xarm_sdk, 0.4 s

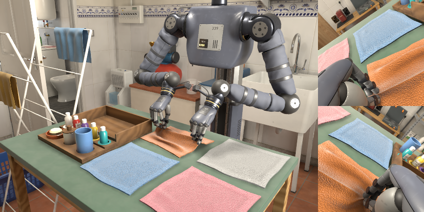R 376 -63 45, 4 14 -99, 100 -2 4, 0, tips 15 37 123, 22 49 125, 4 50 123, -12 50 119, -28 49 109. L 389 108 44, 4 -13 -99, -100 1 -4, 1, tips 16 -31 124, 21 -46 124, 5 -48 122, -12 -47 121, -28 -88 110. Base. Camera 1237 634 507, -73 -61 -32, -64 77 -1
right.set_servo_cartesian([375.7, -63.2, 45.1, 177.6, -8.0, 89.5])
right.set_gripper_position(0)
right.move_thumb(15.2, 36.9, 122.6)
right.move_index(21.7, 48.6, 125.1)
right.move_middle(4.2, 50.4, 122.6)
right.move_ring(-12.1, 50.4, 119.5)
right.move_little(-27.8, 49.3, 109.5)
left.set_servo_cartesian([389.3, 108.3, 44.5, -177.6, -7.7, -90.9])
left.set_gripper_position(10)
left.move_thumb(15.8, -30.7, 123.9)
left.move_index(21.1, -45.7, 124.1)
left.move_middle(4.9, -48.0, 121.8)
left.move_ring(-12.3, -46.9, 121.4)
left.move_little(-28.1, -87.7, 109.7)
base.move(0.0, 0.0, 0.0)

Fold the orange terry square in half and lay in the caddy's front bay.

right.set_servo_cartesian([377.4, -63.6, 66.1, 177.6, -8.0, 89.5])
right.move_thumb(19.3, 67.0, 106.8)
right.move_index(18.5, 27.4, 113.9)
right.move_middle(4.9, 46.6, 121.1)
right.move_ring(-12.1, 50.2, 119.4)
right.move_little(-27.7, 49.3, 109.5)
left.set_servo_cartesian([389.4, 108.3, 65.3, -177.6, -7.7, -90.9])
left.set_gripper_position(0)
left.move_thumb(19.7, -65.9, 107.8)
left.move_index(18.1, -27.8, 114.5)
left.move_middle(5.0, -44.1, 119.9)
left.move_ring(-12.3, -46.7, 121.3)
left.move_little(-28.0, -88.8, 109.7)
